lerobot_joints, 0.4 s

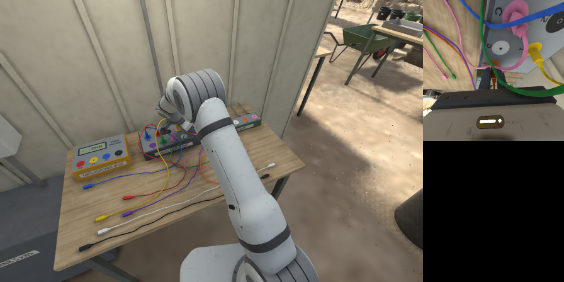R joints -24 49 83 -41 48 105, 701 172 89, 31 -39 -87, 79 62 1, 12. Torso joints 500. Base. Camera 3 142 732, 69 -7 -72, -9 -100 0
{"j1.pos": -24.4, "j2.pos": 49.2, "j3.pos": 83.0, "j4.pos": -41.1, "j5.pos": 47.7, "j6.pos": 104.6, "grip.pos": 11, "t1.pos": 499.7, "forward.pos": 0.0, "left.pos": 0.0, "turn_left.pos": 0.0}

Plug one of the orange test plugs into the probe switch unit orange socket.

{"j1.pos": -24.4, "j2.pos": 49.9, "j3.pos": 82.9, "j4.pos": -41.3, "j5.pos": 47.2, "j6.pos": 105.0, "grip.pos": 0, "t1.pos": 499.5, "forward.pos": 0.0, "left.pos": 0.0, "turn_left.pos": 0.0}
